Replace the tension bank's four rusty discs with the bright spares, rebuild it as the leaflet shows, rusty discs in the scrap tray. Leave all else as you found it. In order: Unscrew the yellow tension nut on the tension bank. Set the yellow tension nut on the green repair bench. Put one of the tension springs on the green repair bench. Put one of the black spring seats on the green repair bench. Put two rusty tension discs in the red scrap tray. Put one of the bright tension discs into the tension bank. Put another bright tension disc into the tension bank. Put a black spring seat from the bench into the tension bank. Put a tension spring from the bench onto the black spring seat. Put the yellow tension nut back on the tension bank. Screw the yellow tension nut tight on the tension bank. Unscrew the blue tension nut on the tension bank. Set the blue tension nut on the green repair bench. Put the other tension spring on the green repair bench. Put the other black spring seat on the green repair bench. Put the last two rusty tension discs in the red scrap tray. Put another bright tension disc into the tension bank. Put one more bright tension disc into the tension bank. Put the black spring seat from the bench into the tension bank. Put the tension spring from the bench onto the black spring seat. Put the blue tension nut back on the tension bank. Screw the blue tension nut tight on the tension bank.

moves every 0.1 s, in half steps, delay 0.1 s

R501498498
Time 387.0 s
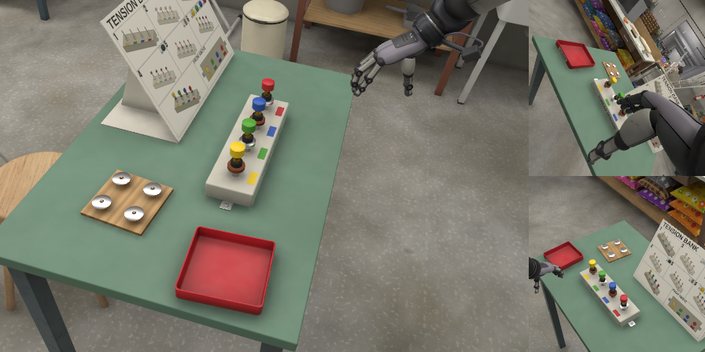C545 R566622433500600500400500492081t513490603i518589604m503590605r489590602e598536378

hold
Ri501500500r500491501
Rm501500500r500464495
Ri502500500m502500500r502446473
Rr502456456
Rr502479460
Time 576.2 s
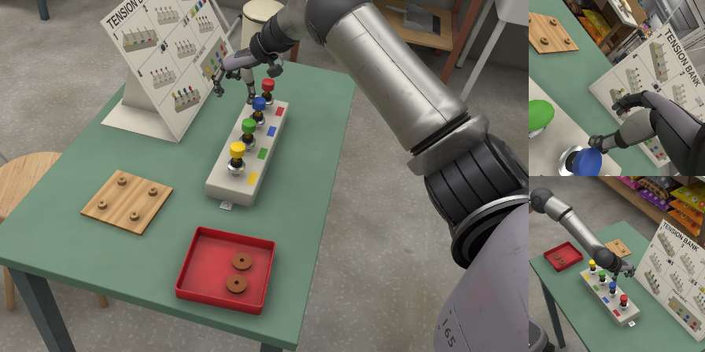C545 R498652463500600500403500526059t528498603i520570605m506570605r492534555e531570397

Rt495498499
Rt490501500
Rt488501500
Rt486501500
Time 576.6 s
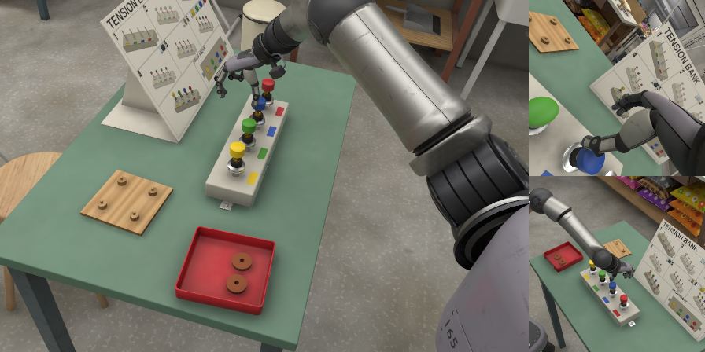C545 R499652463500600500404500526061t529496601i520570605m506570605r492534555e531570397

Rt486501501
Rt486501500
Rt486500500
Rt486500500
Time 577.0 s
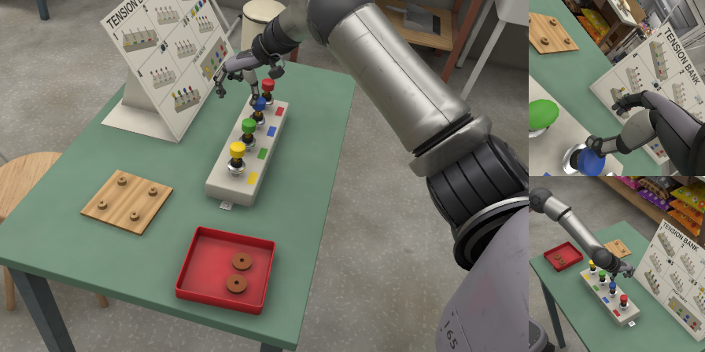C545 R498652463500600500404500527057t525500601i520570605m506570605r492534555e531570397

Rt488499501
Rt488497501
Rt491495500
Rt494495499
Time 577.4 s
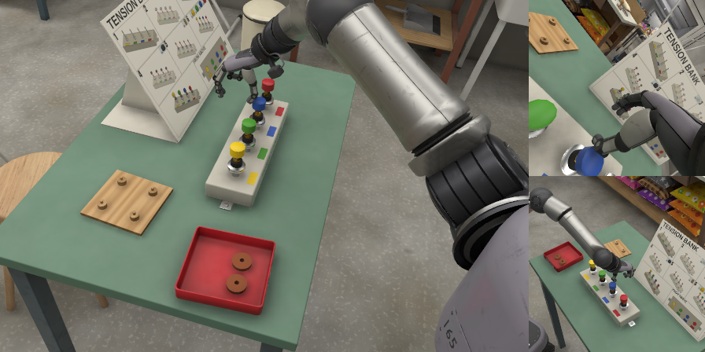C545 R498652463500600500404500527051t518506602i520570605m506570605r492534555e531570397

Rt494494499
Rt494494499
Rt493493500
hold
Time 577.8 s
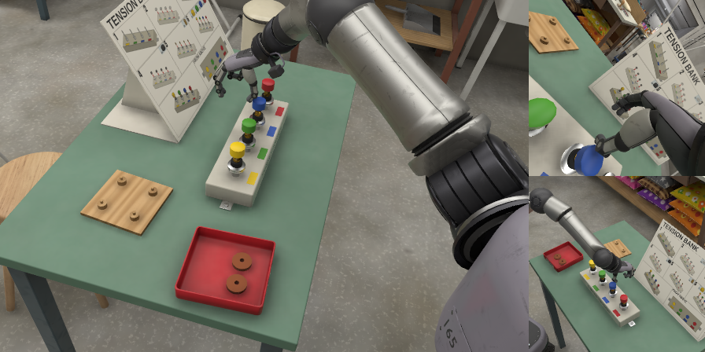C545 R498652463500600500404500526050t515508601i520570605m506570605r492534555e531570397

Rt494493500
hold
hold
hold
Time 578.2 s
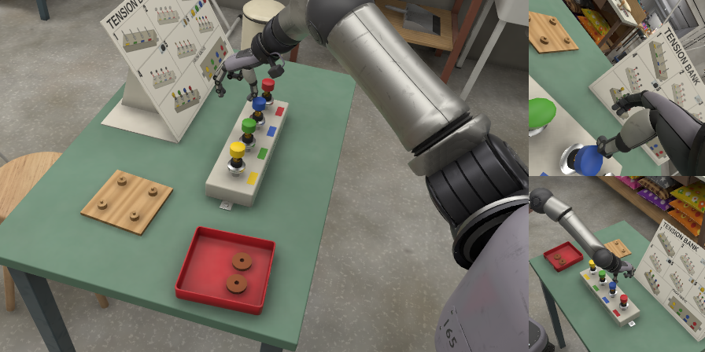C545 R498652463500600500403500526049t512508602i520570605m506570605r492534555e531570397

Rt497492499
hold
R516502506t498492499
R528502516
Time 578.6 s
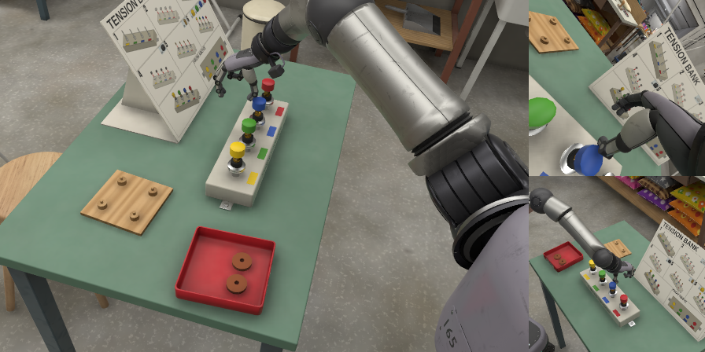C545 R498652464500600500403500526049t511508601i520570605m506570605r492534555e531570397

R544502517t499491500
R556504509
R555504489
R539502467t505490500
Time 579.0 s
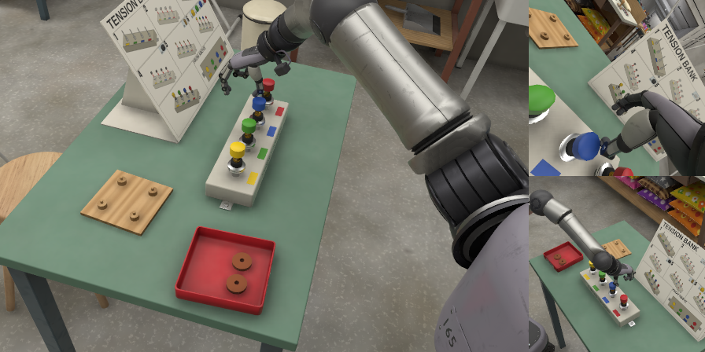C545 R504652466500600500403500526052t507506601i520570605m506570605r492534555e534570399

R511498457
R488498455t503505502e484478476
R469500468t501509503
R456500486t501510503
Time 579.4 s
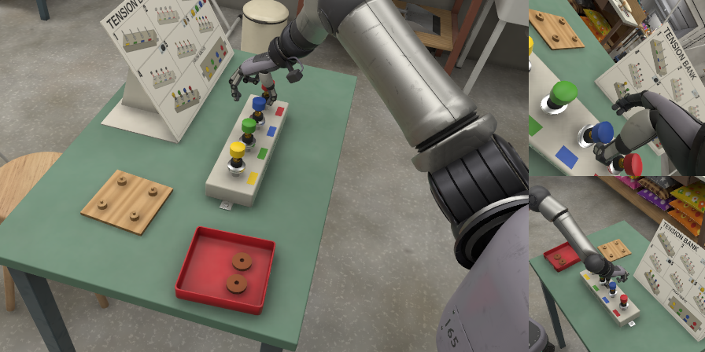C545 R506652460500600500403500526057t512500602i520570605m506570605r492534555e533566396

R455498506t501510502
R465500528t499512501
R478500534t496512500
Rt493509500
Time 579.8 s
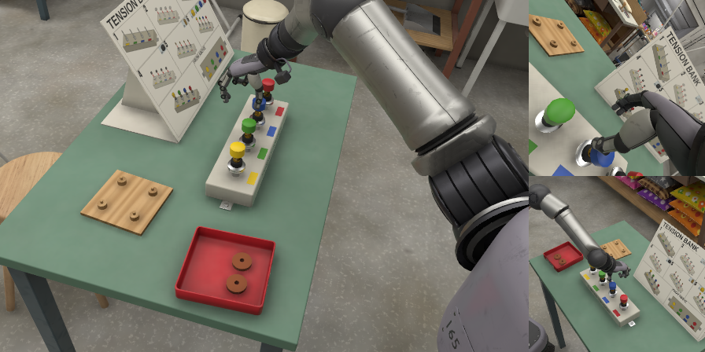C545 R499652461500600500403500526049t519508604i520570605m506570605r492534555e531569396

Rt492503500
Rt495500500
Rt497498500
Rt499496500
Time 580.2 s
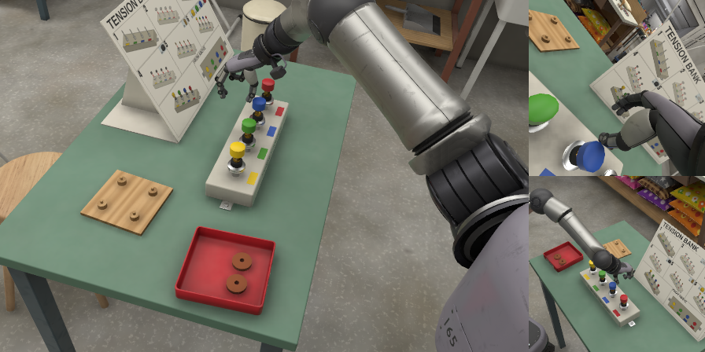C545 R499652464500600500403500526043t510514604i520570605m506570605r492534555e532570397

Rt500495500
R509500505t501494500
R522500517t501494500
R538500517t501493500
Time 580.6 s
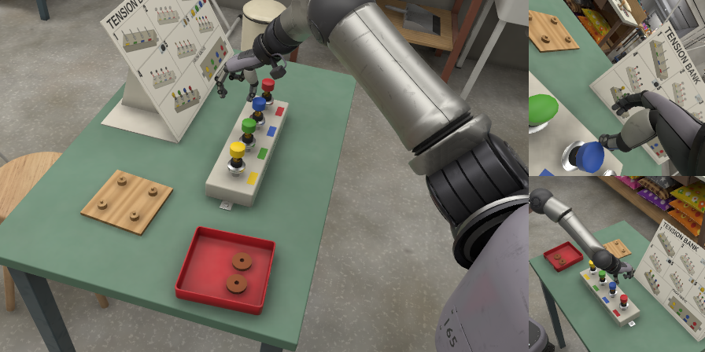C545 R499652464500600500403500526044t511513604i520570605m506570605r492534555e532570398

R552500508t501492500
R552500489t501489500
R539500467t504488500
R512498455t505489500
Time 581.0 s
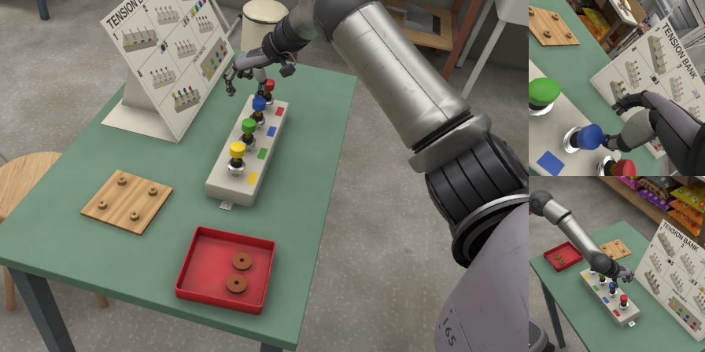C545 R506652466500600500403500526048t508509604i520570605m506570605r492534555e535569399

R488498453t506494500e483478474
R468498467t505499501
R455500485t504502501
R457498507t502504501
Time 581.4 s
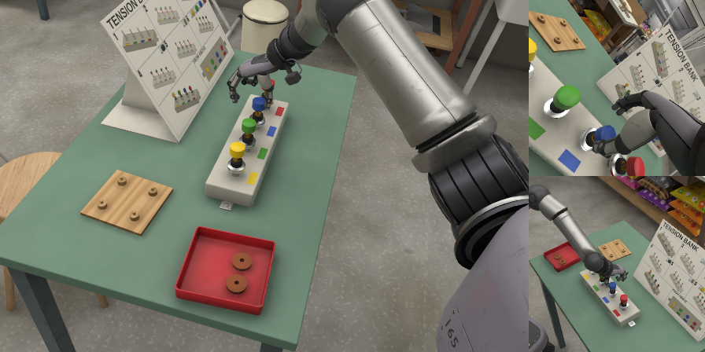C545 R504652459500600500403500526058t514499604i520570605m506570605r492534555e532566395

R469498526t500507501
R490498539t497509500
R513500543t494510500
R534500534t490508500
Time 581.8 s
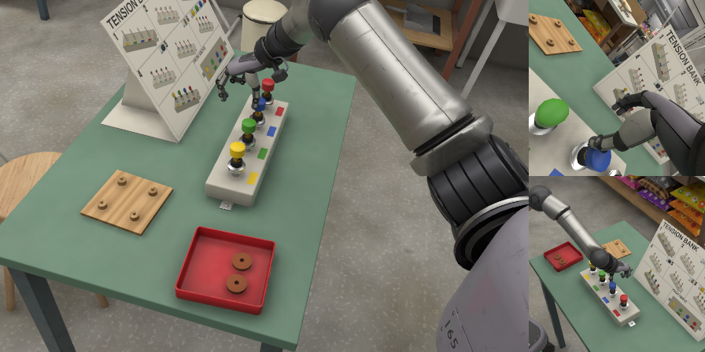C545 R499652462500600500403500526052t524506605i520570605m506570605r492534555e532570397

R552502519t488502500
R563502504t488496500
R568502498t491489500
R558504482500490500500t495483501
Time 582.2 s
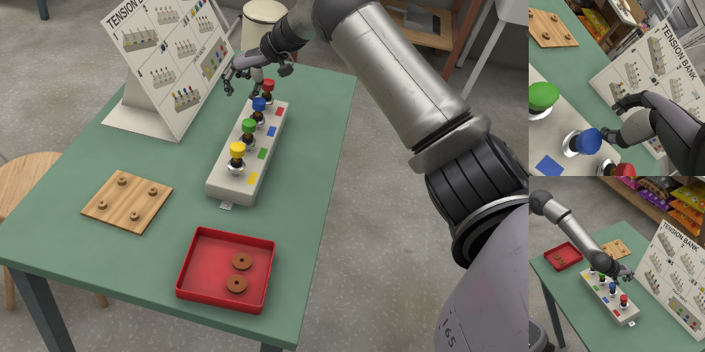C545 R505652466500600500403500526036t509522603i520570605m506570605r492534555e535569399

R536504465500474500500t500487500
R514506462500448500500t504496500e508510509
R502504470500420500500
R500502484500400500500t504502500
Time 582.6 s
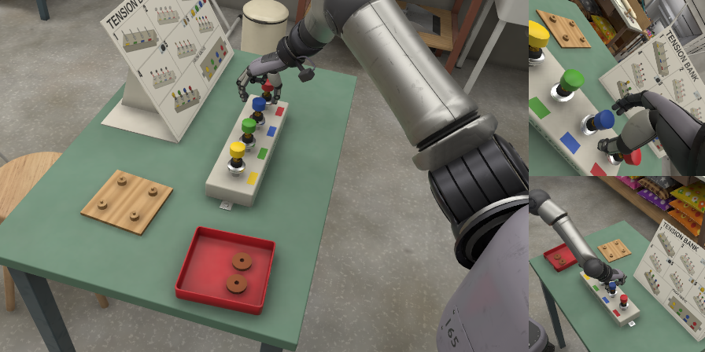C545 R511653461500600500401500510051t510506604i520570605m506570605r492534555e537570401

R501500493500388500500
R504500498500400500500
R504498498500422500500
R504496498500444500500
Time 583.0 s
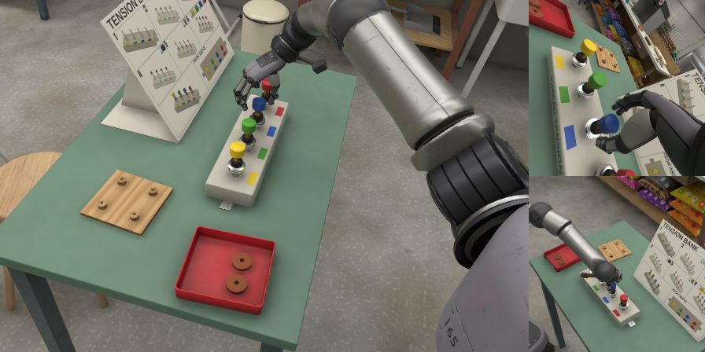C545 R510654460500600500410500456050t512508604i520570605m506570605r492534555e542581407

R504496498500456500500
R503496497500462500500
R500500497500464500500
R503498497500468500500
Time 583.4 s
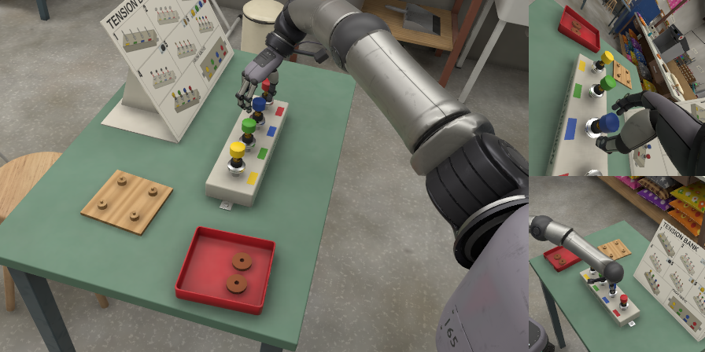C545 R510653460500600500424500435050t512508604i520570605m506570605r492534555e545591410

R504496498500478500500
hold
hold
R501496496500498500500
